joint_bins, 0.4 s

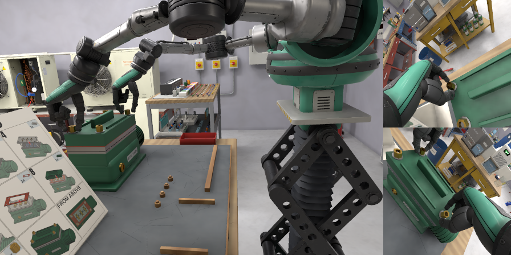R joints 82 27 -83 86 59 -64 41, 577 -15 198, -1 -1 -100, 93 37 -2, 12, tips 15 27 125, 15 66 125, 7 43 74, -10 40 66, -21 39 59. L joints 100 34 -110 71 73 -51 50, 660 189 196, 0 0 -100, -100 -5 0, 13, tips 15 -27 125, 15 -66 125, 6 -43 74, -10 -40 66, -22 -39 59. Torso joints 361. Base. Camera 214 852 374, 16 -95 -27, -99 -15 -6

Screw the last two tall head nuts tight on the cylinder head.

128 128 128 129 127 127 129 32 128 128 128 128 128 128 128 128 128 128 128 128 128 128 128 128 129 128 129 128 128 128 33 128 128 128 128 128 128 128 128 128 128 128 128 128 128 128 128 128 128 128
